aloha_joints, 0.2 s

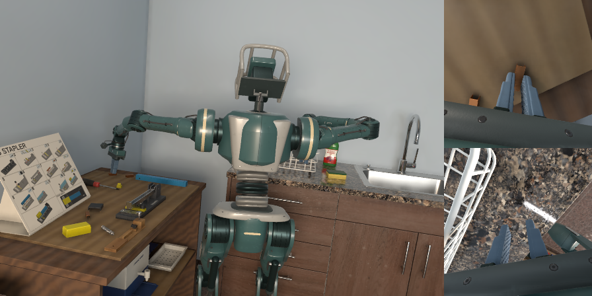R joints 122 72 -116 125 -79 89 -70, 356 -300 181, 0 0 -100, -86 -50 0, 25. L joints 93 67 -123 47 -76 71 -77, 419 670 33, -7 11 -99, 82 58 1, 12. Torso joints 385. Base. Camera -1540 207 577, 98 -4 -19, -3 -100 9
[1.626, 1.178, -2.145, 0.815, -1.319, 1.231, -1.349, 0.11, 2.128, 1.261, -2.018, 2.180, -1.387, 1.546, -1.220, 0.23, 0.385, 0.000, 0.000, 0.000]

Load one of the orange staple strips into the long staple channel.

[1.662, 1.193, -2.144, 0.836, -1.343, 1.258, -1.339, 0.00, 2.139, 1.277, -2.010, 2.212, -1.380, 1.560, -1.202, 0.23, 0.385, 0.000, 0.000, 0.000]
